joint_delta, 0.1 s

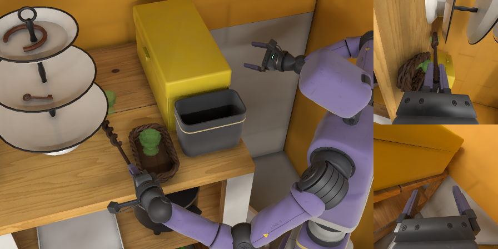R joints 6 99 -29 117 -33 -32 -84, 427 -351 128, 98 -5 -18, 5 -84 54, 68. L joints 38 32 3 74 85 -55 -145, 530 245 106, 81 -55 -20, 16 -12 98, 10. Torso joints 376. Camera 3 955 1200, 31 -62 -72, -89 -46 1

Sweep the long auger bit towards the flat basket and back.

R500500499500499500501500 L512493503486524486474490
